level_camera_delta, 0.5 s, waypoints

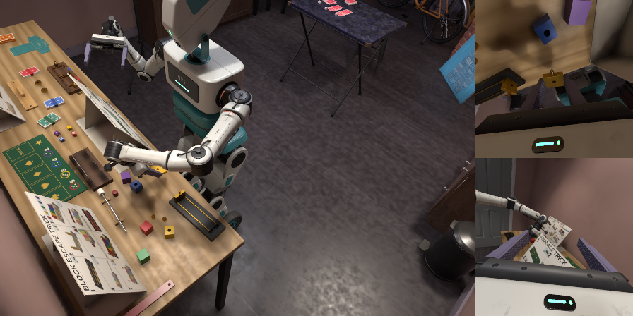R -474 822 1169, 13 7 -99, -98 -13 -14, 128. L -247 1099 855, 39 83 39, -54 -13 83, 49. Base. Camera 1192, 6 76 65, 100 -8 0

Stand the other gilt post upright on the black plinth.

R500500500500500500500 L575447435521526551490 B500500500
